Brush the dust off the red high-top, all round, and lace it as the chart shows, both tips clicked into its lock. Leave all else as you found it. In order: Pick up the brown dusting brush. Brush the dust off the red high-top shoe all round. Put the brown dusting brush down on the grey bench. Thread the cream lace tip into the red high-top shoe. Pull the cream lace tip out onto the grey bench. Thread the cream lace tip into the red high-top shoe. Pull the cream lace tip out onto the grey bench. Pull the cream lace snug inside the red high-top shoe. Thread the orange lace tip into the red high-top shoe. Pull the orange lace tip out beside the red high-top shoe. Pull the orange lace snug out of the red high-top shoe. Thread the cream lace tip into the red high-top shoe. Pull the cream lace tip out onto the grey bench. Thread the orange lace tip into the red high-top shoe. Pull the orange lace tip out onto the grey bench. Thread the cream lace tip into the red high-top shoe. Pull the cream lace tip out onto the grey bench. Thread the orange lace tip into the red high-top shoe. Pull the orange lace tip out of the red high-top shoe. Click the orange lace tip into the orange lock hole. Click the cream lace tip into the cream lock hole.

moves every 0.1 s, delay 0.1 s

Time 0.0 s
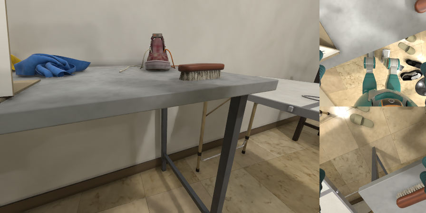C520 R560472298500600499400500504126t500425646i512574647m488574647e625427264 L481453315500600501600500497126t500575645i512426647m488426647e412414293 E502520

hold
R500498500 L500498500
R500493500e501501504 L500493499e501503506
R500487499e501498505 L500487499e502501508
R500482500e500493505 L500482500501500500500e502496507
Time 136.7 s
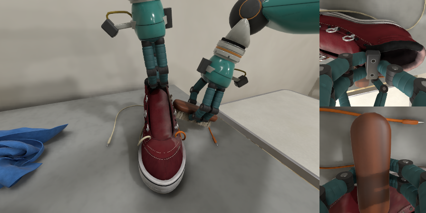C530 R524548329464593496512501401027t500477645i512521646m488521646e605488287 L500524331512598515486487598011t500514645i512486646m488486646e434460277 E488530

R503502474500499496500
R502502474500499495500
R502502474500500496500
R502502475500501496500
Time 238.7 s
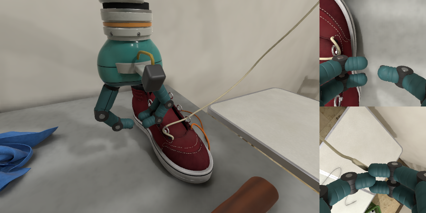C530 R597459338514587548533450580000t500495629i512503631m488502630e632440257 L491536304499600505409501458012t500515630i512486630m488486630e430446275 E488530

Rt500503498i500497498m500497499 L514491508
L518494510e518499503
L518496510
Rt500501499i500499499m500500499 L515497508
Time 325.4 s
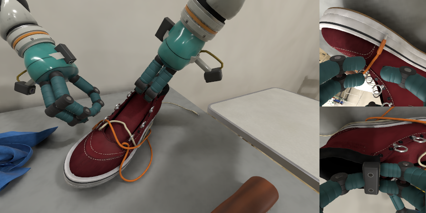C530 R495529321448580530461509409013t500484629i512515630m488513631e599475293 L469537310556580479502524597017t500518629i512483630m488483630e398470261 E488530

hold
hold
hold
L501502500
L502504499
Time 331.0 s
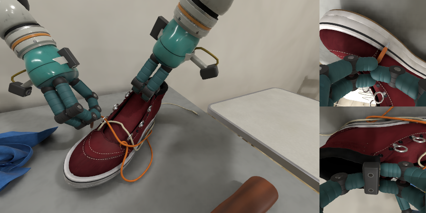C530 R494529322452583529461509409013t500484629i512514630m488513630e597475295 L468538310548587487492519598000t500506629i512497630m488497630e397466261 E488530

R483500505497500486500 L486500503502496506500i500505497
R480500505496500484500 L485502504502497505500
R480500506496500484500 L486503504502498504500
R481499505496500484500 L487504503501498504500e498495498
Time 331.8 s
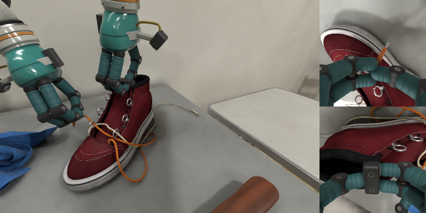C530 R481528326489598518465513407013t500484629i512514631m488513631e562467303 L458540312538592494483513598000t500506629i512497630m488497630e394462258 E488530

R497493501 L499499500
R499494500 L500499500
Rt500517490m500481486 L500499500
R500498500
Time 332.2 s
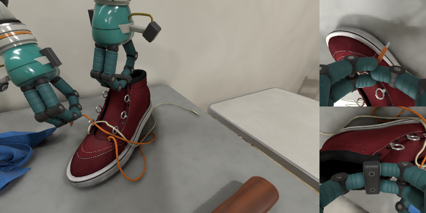C530 R480526326492598519466515407012t500484629i512514631m488514631e558465302 L457539312538592494483513598000t500506629i512497630m488497630e394462258 E488530

hold
hold
hold
R500499499499500500500 L498496499
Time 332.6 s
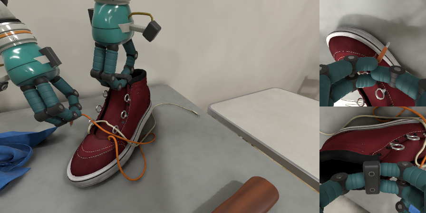C530 R480526326492598519466515407012t500484629i512514631m488513631e558465302 L457539312538592494483513598000t500506629i512497630m488497630e394461258 E488530

L496491498
L492485496
L489481494
L488478494
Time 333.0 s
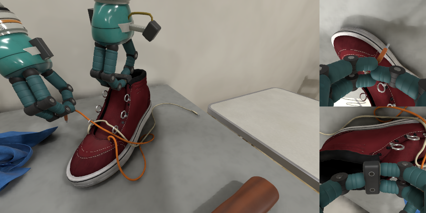C530 R480526326492598518466514407012t500484629i512514631m488513631e558465302 L455534311538592495483513598000t500506629i512497630m488497630e392460256 E488530

L487477495e492485490
L484476496500499502500
L481475497501497503500
L477475499502494505500
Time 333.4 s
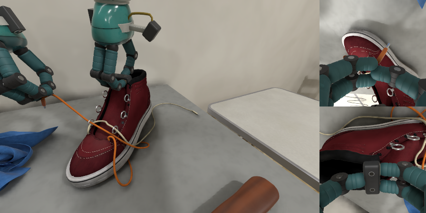C530 R480526326492598518466514407012t500484629i512514631m488513631e558465302 L448524309537593496482512598000t500506629i512498630m488497630e388453252 E488530

L473474500503492506500
L472474501503492507500
L472474502503491507500e494481484
L472473502503491507500e494481483
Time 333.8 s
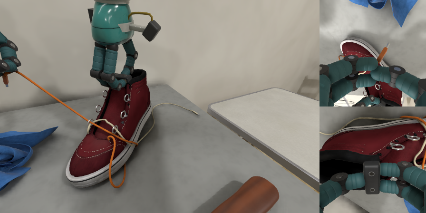C530 R480526326492598518466514407012t500484629i512514631m488513631e558465302 L437513310529596504470505595000t500506629i512498630m488497630e384446244 E488530

Rt500517491i500484490 L471473501504491507500e494483483
L471474501504491507500e494486483
L471473502504491506500e495487483
L471473501504491506500
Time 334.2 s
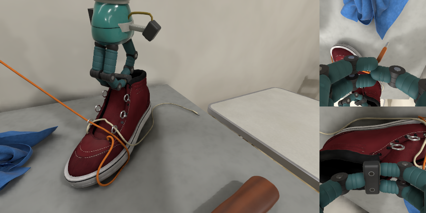C530 R480526326492598518466514407012t500484629i512514631m488513631e558465303 L424501311518598513457496590000t500506629i512498630m488497630e381439237 E488530

L473475501504492506500
L479481501504494505500i500505497
L485486501503495503500
L493493500
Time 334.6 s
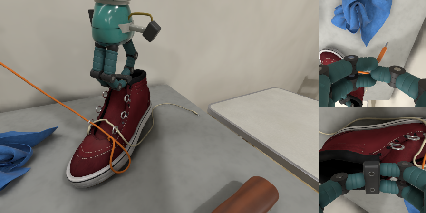C530 R480526326492598518466514407012t500484629i512514631m488513631e558465302 L414492311509598520448488585000t500506629i512498630m488497630e379435231 E488530

hold
L500500500
hold
hold
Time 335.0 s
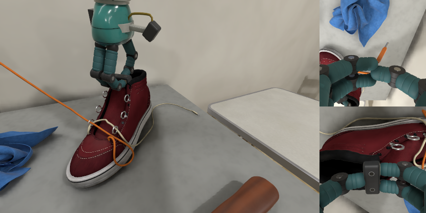C530 R480526326492598518466514407012t500484629i512514631m488513631e558465302 L412491311509597521447487584000t500506629i512498630m488497630e379435230 E488530

hold
hold
hold
hold
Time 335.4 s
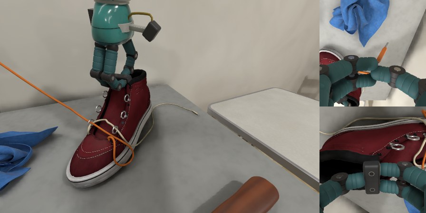C530 R480526326492598518466514407012t500484629i512514631m488513631e558465302 L412491311509597521447487584000t500506629i512498630m488497630e379435230 E488530

hold
R501499500499497500500 L502501496501500500500
R501499500499494500500 L503503491
R502499499499492500500 L504504485502499500500
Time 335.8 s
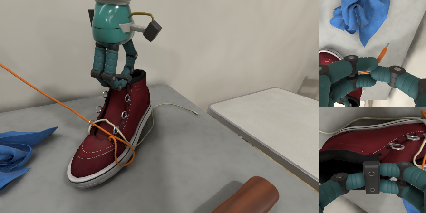C530 R480526326491598517468514406012t500484629i512514631m488513631e558465302 L413491310509597521447486584000t500506629i512498630m488497630e379435229 E488530

R502498498499489500500i500483489m500481485 L506505480503499500500
R502499499499487500500 L507506478503500500500
R502499500499487500500 L507507478502500500500
R502499499499487500500 L507507479502499499500
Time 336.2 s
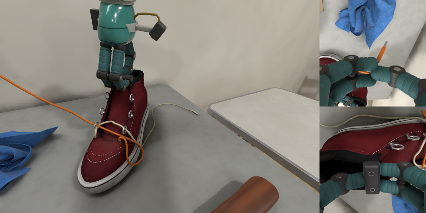C530 R480526326489598515485513402012t500484629i512514631m488513631e560465303 L415494302508596525446483583000t500506629i512498630m488498630e376435223 E488530

R502499499500487500500 L507506479503499499500
R502499499500487500500 L507506478
R503499499499487500500 L506507478502500500500
R503499499499487500500 L507507479503500500500
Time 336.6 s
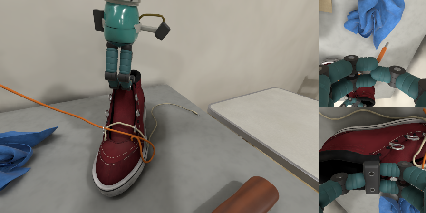C530 R481526325486598513501513401012t500484629i512514631m488513631e562466303 L418496294509596528445481582000t500506629i512498630m488498630e373436215 E488530

R502499499500487500500 L507506480503500499500
R501499499500487500500 L505504483
R502499499500488500500e504498500 L503503488501499500500
R502499499500491501500 L502502494
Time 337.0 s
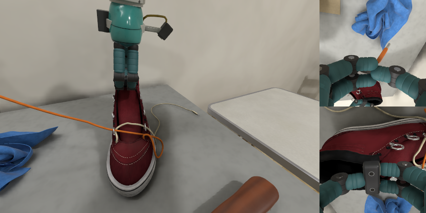C530 R482527325484598509523513403012t500484629i512514631m488513631e564467303 L421499285509594532445478581000t500506630i512498630m488498630e372437207 E488530

R502499499500494501500 L501501498500500500500
R501499500499497500500
L500500500
hold
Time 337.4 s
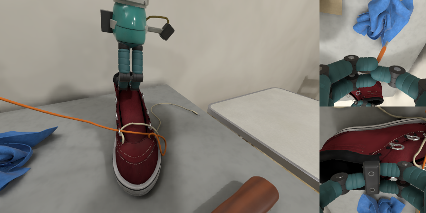C530 R483527325482598508530513405012t500484629i512514631m488513631e566467302 L421499284509594532445478580000t500506630i512498630m488498630e371437206 E488530

hold
Rt500516492i500483488
hold
hold
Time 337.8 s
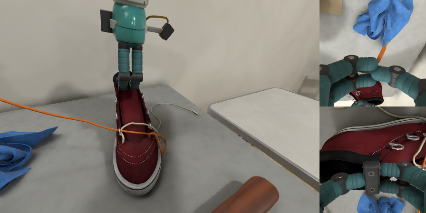C530 R482527325482598508530513405012t500484629i512514631m488513631e566467302 L421499285509594532445478580000t500506630i512498630m488498630e371437206 E488530

R498499499 L497497499
R497500498501499500500 L493495498
R496501498 L487492497
R497502498500500499500 L484490495
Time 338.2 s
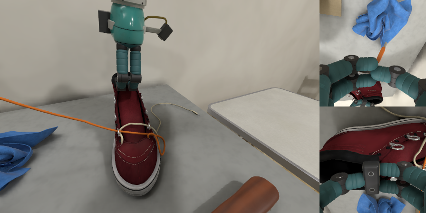C530 R482527324482598509531514406012t500484629i512513631m488513630e565467302 L419498284509594532445478580000t500506630i512498630m488498630e371437205 E488530

R498504499 L482488495
R499506499 L482488495t500492495
R500506499 L482489495
R501505499 L482489495
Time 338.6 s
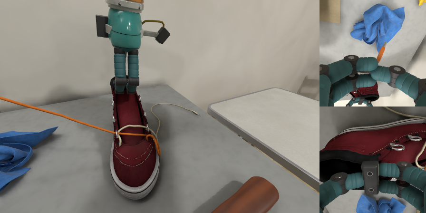C530 R481529324483598508531513406013t500483630i512513631m488513630e564467302 L411493282509594532445478580000t500506630i512498630m488497630e371437198 E488530

L482488495
L482488495
L483488495i500506497
Rt500518491i500484490m500483488 L483488495
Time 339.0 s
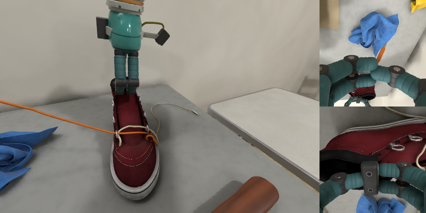C530 R481529324483598508531513406013t500483630i512513630m488513629e564468302 L404488280509594532445478580000t500506630i512498630m488497631e371438192 E488530

L487491496
L491494497
hold
hold
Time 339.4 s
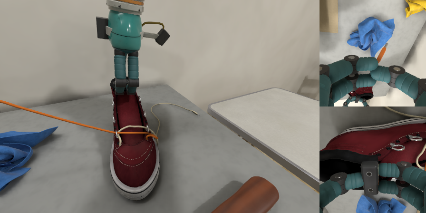C530 R481529325483598508531513406013t500483630i512513630m488513629e564468302 L399485278509594532445478580000t500506630i512498630m488497631e371438189 E488530

L500499500
hold
hold
hold
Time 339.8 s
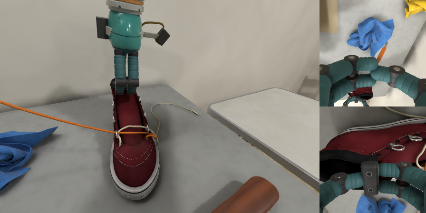C530 R481529324483598508530513406013t500483630i512513630m488513629e564468302 L398485278509594532445478580000t500506630i512498630m488497631e371438189 E488530

hold
hold
hold
L497498499501500499500
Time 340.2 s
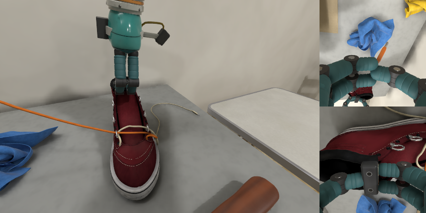C530 R481529324483598508531513406013t500483630i512513630m488513629e564468302 L398485278509594532445478580000t500506630i512498630m488497631e371438189 E488530

L493496499
Rt500518490 L489493499
L486492500
L485491500
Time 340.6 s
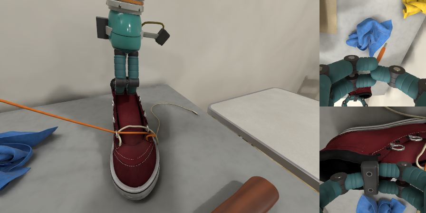C530 R481529324483598508531513406013t500483630i512513630m488513629e564468302 L395483278510594533445478580000t500506630i512498630m488497631e371438187 E488530

L485490499
L487491498
L489493499
L491494498
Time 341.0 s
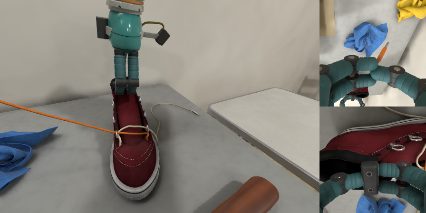C530 R481529324483598508531513406013t500483630i512513630m488513629e564468302 L389479278510594533445477580000t500506630i512498630m488497631e371438186 E488530

L493495498
L495496498
L496497499
hold
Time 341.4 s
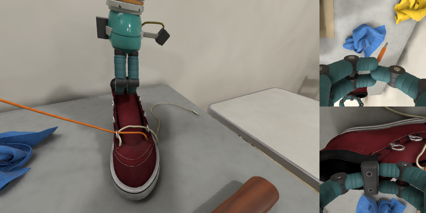C530 R481529324483598508531513406013t500483630i512513630m488513629e564468302 L386477277510594533445477580000t500506630i512498630m488497631e371438185 E488530

hold
hold
hold
hold
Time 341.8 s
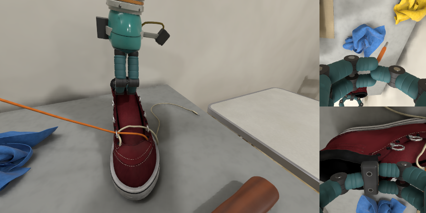C530 R481529324483598508531513406013t500483630i512513630m488513629e564468302 L386477277510594533445477580000t500506630i512498630m488497631e371438185 E488530

R500499500
hold
R500499500500500500500
hold
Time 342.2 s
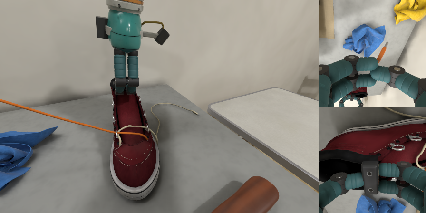C530 R481529324483598508531513406013t500483630i512513631m488513630e563468302 L386477277510594533445477580000t500506630i512498630m488497631e371438185 E488530

R500499500500500500500
hold
hold
hold
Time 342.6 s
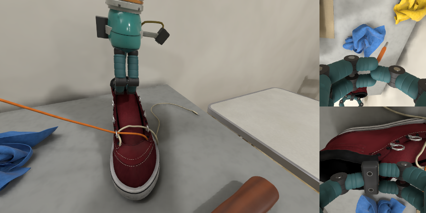C530 R481529324483598508531512406013t500483630i512513631m488513630e563468302 L386477277510594533445477580000t500506630i512498630m488497631e371438185 E488530

R500500500t500513493i500488493m500488493
Rt500504498i500496498m500496498
Rt500499500i500501500m500501500
Rt500498500i500502500m500502500
Rt500497500i500503500m500503500
Rt500496500i500505500m500505500
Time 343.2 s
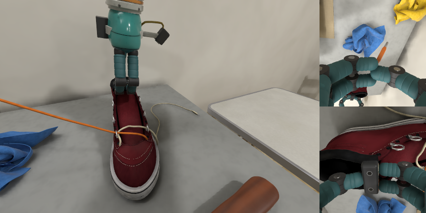C530 R481529325483598508531513406016t500481630i512514631m488514630e563468302 L386477277510594533445477580000t500506630i512498630m488497631e371438185 E488530

Rt500494499i500508500m500508500
Rt500494498
hold
Rt500498499
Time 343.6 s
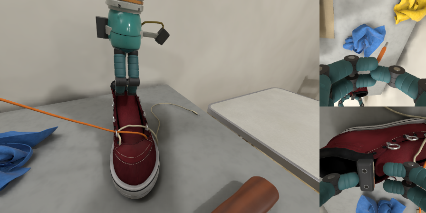C530 R481529324483598508531513406031t500474630i512521631m488521630e563468302 L386477277510594533445477580000t500506630i512498630m488497631e371438185 E488530

Rt500501500
hold
Rt500504500
hold
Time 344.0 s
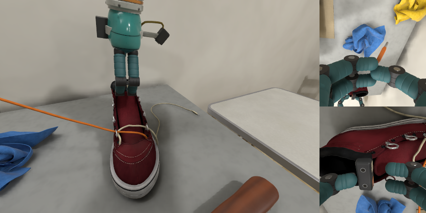C530 R481529324483598508531513406033t500473629i512523631m488523630e563468302 L386477277510594533445477580000t500506630i512498630m488497631e371438185 E488530

Rt500503500
Rt500503500
R501496498501500500500 L498499499
R504491499t500503500 L498496499499499500500
R512486503 L505491500497495500500
